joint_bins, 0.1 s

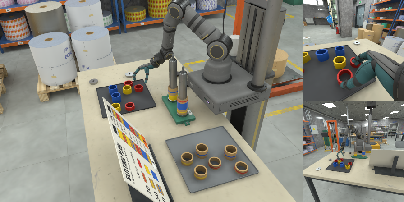R joints 46 45 -16 120 118 53 -99, 379 -287 838, 51 42 -75, 63 -78 0, 64, tips 13 1 105, 17 78 105, 4 77 105. Torso joints 571. Base. Camera 740 984 1646, -25 -77 -59, -93 35 -5

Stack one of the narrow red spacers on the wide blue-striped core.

127 134 130 126 134 129 124 196 128 130 128 128 126 128 128 125 128 128 128 128 128
